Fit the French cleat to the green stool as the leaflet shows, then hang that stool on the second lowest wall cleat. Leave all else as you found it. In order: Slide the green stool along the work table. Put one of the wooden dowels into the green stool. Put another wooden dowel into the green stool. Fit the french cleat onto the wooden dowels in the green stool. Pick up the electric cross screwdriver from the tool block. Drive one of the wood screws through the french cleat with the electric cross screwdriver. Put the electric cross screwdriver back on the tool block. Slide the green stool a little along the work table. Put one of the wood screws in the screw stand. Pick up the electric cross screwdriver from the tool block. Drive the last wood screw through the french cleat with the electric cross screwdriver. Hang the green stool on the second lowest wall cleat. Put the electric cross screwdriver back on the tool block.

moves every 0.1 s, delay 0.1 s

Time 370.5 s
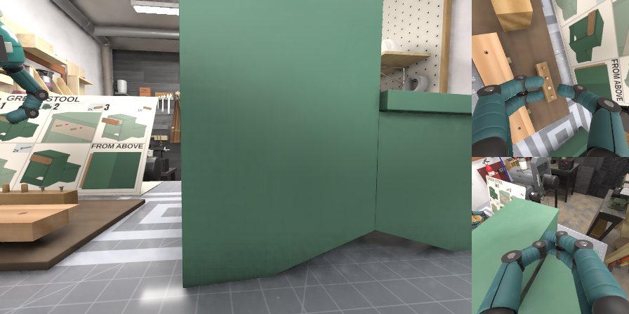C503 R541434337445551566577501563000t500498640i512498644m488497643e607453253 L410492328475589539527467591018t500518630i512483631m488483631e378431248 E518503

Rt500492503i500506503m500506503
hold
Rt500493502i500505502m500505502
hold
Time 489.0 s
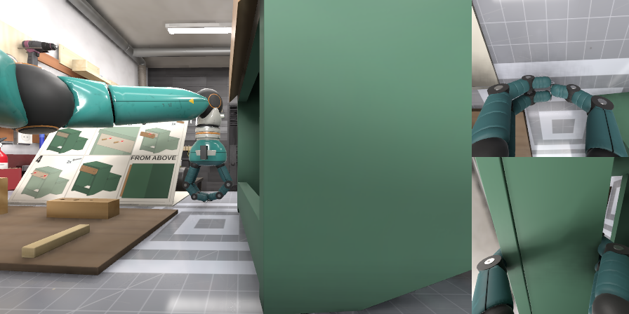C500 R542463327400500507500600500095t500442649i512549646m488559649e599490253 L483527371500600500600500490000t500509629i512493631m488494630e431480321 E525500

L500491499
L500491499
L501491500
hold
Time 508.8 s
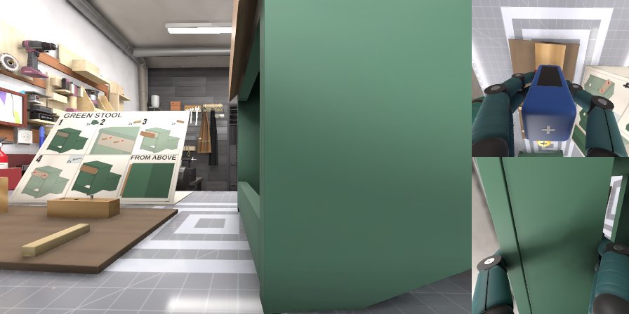C500 R542462327400500507500600500095t500442649i512548646m488560649e599490253 L354486344498600500505500600035t500524645i512472647m488472647e380441274 E525500

L501496500
L501493500
L501491500
L501489499
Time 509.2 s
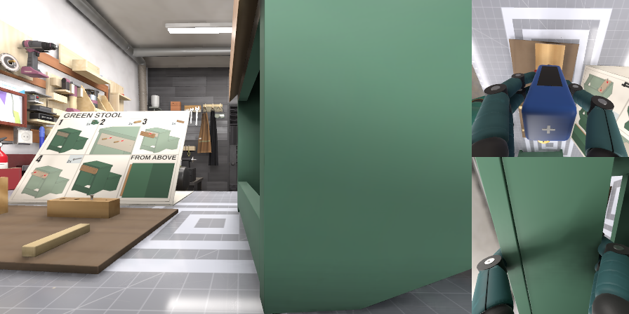C500 R542462327400500507500600500095t500442649i512548646m488560649e599490253 L354485344498600500505500600035t500524645i512472647m488472647e380442275 E525500

L500482499
L500475499500499500500e507498508
L499474498e512494510
L500474498e515493511
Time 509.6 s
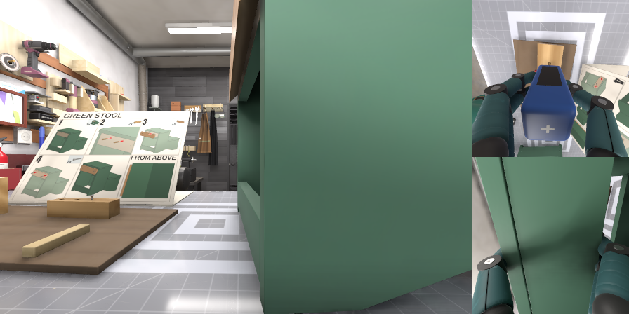C500 R542463327400500507500600500095t500442649i512548646m488560649e599490253 L354476344499600500505500600035t500524645i512472647m488472647e383441278 E525500

L500475498e517495514
L500475498
L509471502502499502500
L522464506505498504500
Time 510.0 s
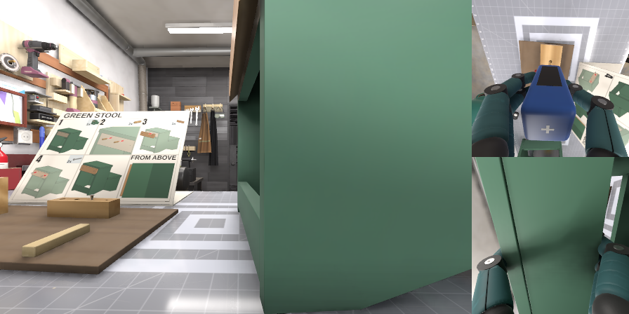C500 R543463327400500507500600500095t500442649i512548646m488560649e599490253 L355467344498600500505500600035t500524645i512472647m488472647e389439283 E525500

L535467508506498505500
L545479509505498504500
L550490510504499502500
L552496509
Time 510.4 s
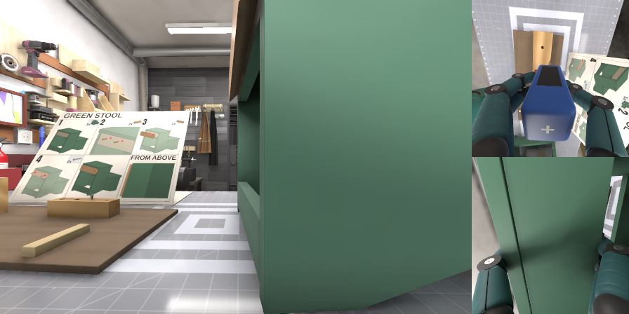C500 R542463327400500507500600500095t500442649i512548646m488560649e599490253 L373455348492599509502491600035t500524645i512472647m488472647e393429277 E525500

L552502506501500499500e503493494
L552507503500501498500
L551509499499501497500
L551509494497501496500
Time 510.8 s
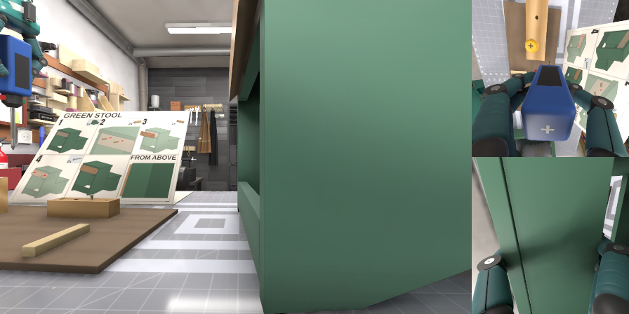C500 R542462327400500507500600500095t500442649i512548646m488560649e599490253 L396459350494599509503492600035t500524645i512472647m488472647e395426275 E525500

L551507491496502495500
L550504490496502496500
L551504491497502497500e511494503
L551506493497502498500e508500507
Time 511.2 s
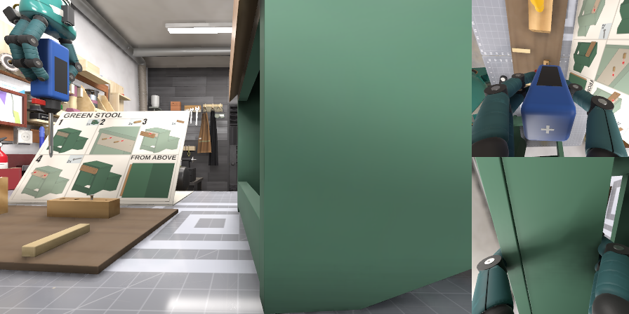C500 R542463327400500507500600500095t500442649i512548646m488560649e599490253 L418462346499600503505497600035t500524645i512472647m488472647e399423275 E525500

L540511495e504503508
L525517497499501499500e499505506
L515518498499501499500e495508506
L510514499e496507506
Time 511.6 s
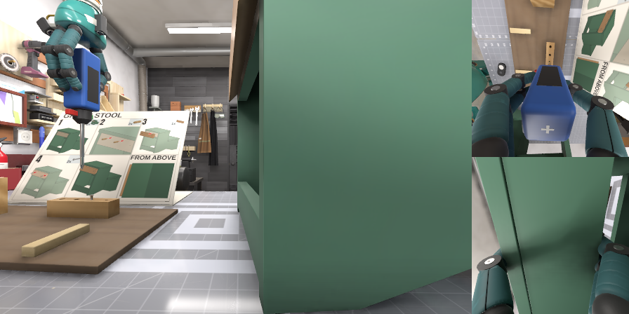C500 R542462327400500507500600500095t500442649i512548646m488560649e599490253 L431469345500600500507500600035t500524645i512472647m488472647e400425278 E525500

L508508499500500500500
L505504499
L503502499
hold
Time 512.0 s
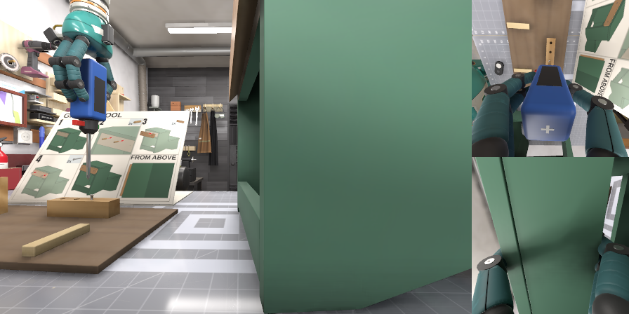C500 R542462327400500507500600500095t500442649i512548646m488560649e599490253 L433472345500600500507500600035t500524645i512472647m488472647e399425279 E525500

hold
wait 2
L502503499
L503507499499501499500
L503508499
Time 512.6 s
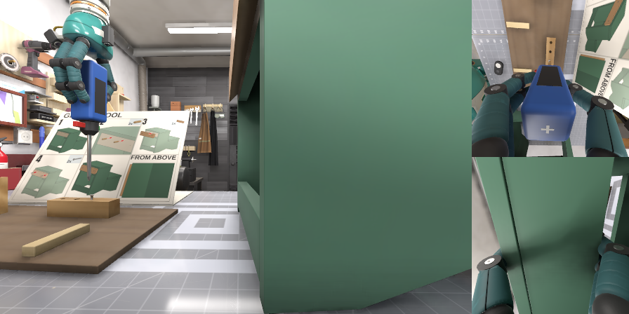C500 R542462327400500507500600500095t500442649i512548646m488560649e599490253 L434474345501600500507500600035t500524645i512472647m488472647e399426279 E525500

L503508499
L502506499
L501504499500500499500
L501502499
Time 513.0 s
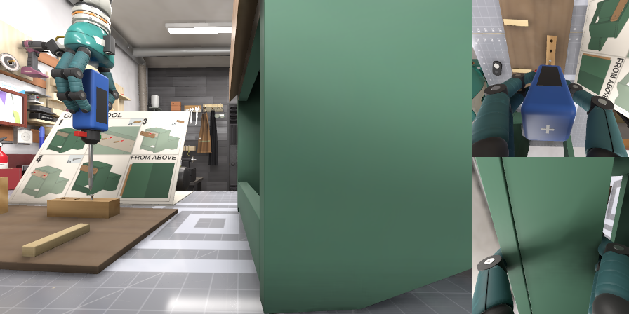C500 R542462327400500507500600500095t500442649i512548646m488560649e599490253 L434477345501600499508501600035t500524645i512472647m488472647e398427279 E525500

L501501499500500500500
L501501500
L502501500
L502500499
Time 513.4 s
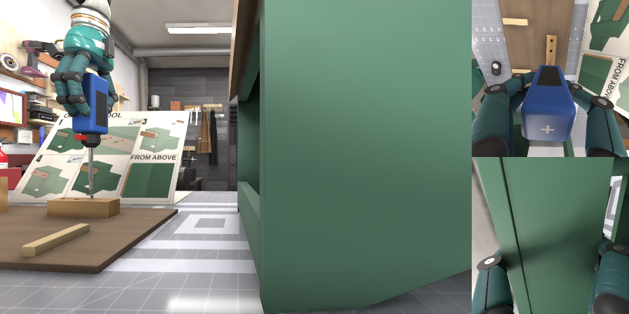C500 R542462327400500507500600500095t500442649i512548646m488560649e599490253 L434479345502600499508501600035t500524645i512472647m488472647e398427280 E525500

L501500499t500465482i500533487m500532487
L501500499
L501501499
L501501499
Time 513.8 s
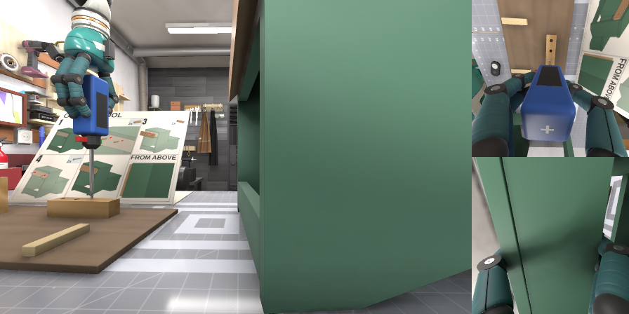C500 R542462327400500507500600500095t500442649i512548646m488560649e599490253 L434479345502600499508500600035t500524645i512472647m488472646e398428280 E525500

L501502499
L501503499
hold
hold
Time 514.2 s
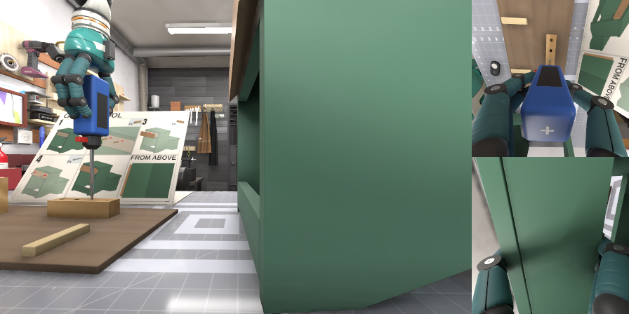C500 R542463327400500507500600500095t500442649i512548646m488560649e599490253 L435479345502600500508500600035t500524645i512472647m488472646e397428280 E525500

L500503500
hold
hold
hold
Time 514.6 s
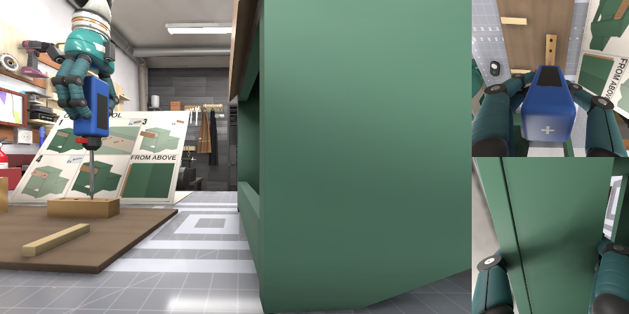C500 R542462327400500507500600500095t500442649i512548646m488560649e599490253 L434480345502600499508500600035t500524645i512472647m488472646e398428280 E525500

Rm500476503
hold
hold
hold
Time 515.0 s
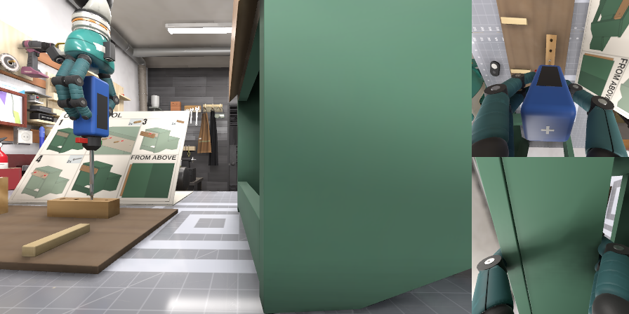C500 R542462327400500507500600500094t500442649i512548646m488558649e599490253 L434480345502600499508500600035t500524645i512472647m488472646e398428280 E525500

L500498499
L500494499
L501491499
L502488499
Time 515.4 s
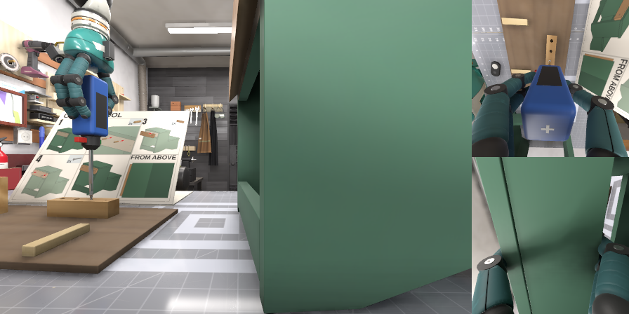C500 R542462327400500507500600500094t500442649i512548646m488558649e599490253 L434479345502600499508501600035t500524645i512472647m488472646e398428280 E525500

L502486500
L501483500
L501482500
L501483499
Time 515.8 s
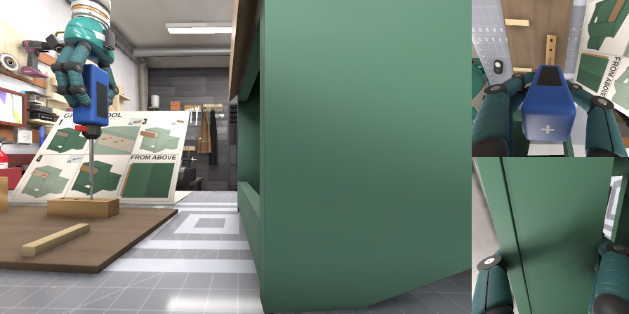C500 R542462327400500507500600500094t500442649i512548645m488558649e599490253 L434473345502600499508500600035t500524645i512472647m488472646e400425279 E525500

L501489499
hold
hold
hold
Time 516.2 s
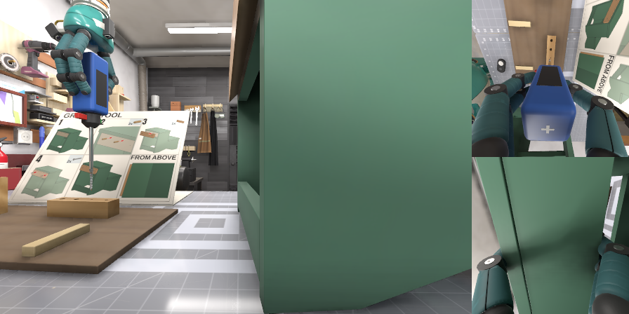C500 R542462327400500507500600500094t500442649i512548646m488558649e599490253 L434469345502600499508501600035t500524645i512472647m488472646e401425279 E525500

hold
L504490492
L507482485500500499500
L505482488497498494500
L501486495494495488500
